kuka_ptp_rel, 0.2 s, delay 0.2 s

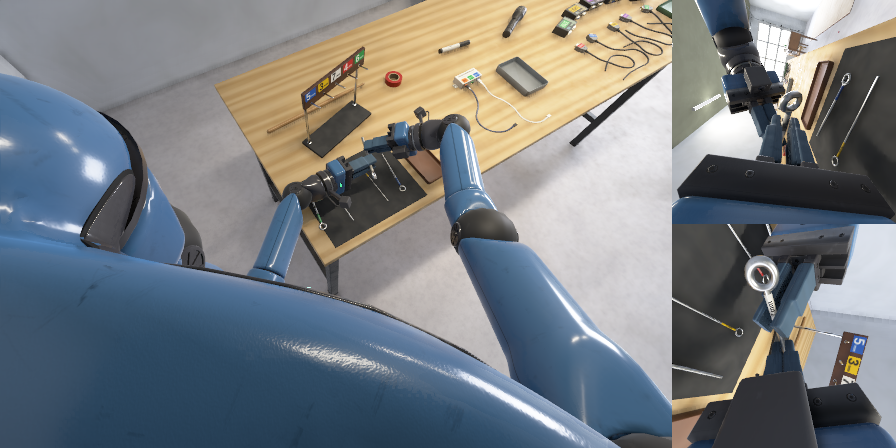R joints -19 47 34 59 -78 166, 613 165 109, -15 84 -52, -28 47 84, 6. L joints 11 -7 93 90 -46 0, 567 146 104, 82 -57 -4, -6 -1 -100, 12. Torso joints 671. Camera 85 25 772, 37 17 -91, 42 -91 0

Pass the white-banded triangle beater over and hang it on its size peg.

R: PTP_REL {A1 0.00, A2 0.08, A3 -0.21, A4 0.02, A5 0.07, A6 -0.14}
R: GRIP(26.5)
L: GRIP(0.2)
